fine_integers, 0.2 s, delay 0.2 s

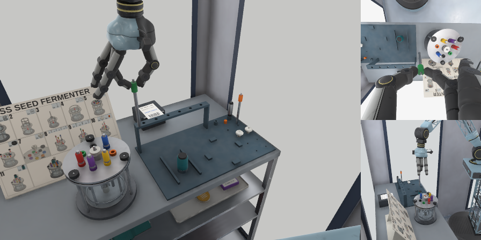R 631 317 387, 6 8 -100, -30 95 6, 12, tips 0 -19 175, 30 103 173, 0 16 177, -30 99 175. Camera 2 285 690, 81 -12 -58, -16 -99 -1
63109,31696,38671,-4620,30319,1030,1183,0,-1864,17480,3034,10313,17329,0,1649,17687,-3034,9851,17531

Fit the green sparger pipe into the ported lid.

60694,41801,41569,-8140,29619,1231,0,0,-607,16970,3034,10812,16984,0,-221,16868,-3034,9841,17538
